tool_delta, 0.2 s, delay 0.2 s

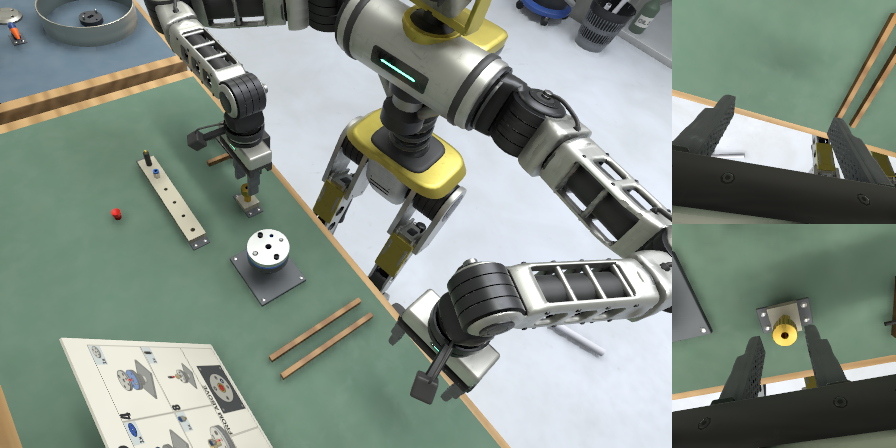R -87 678 572, 0 100 -1, -60 1 80, 40. L 203 584 190, 0 100 0, -67 0 74, 90. Base. Camera 756, 11 81 58, 99 -14 0

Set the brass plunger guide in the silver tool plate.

R499501518500500500500 L500500500
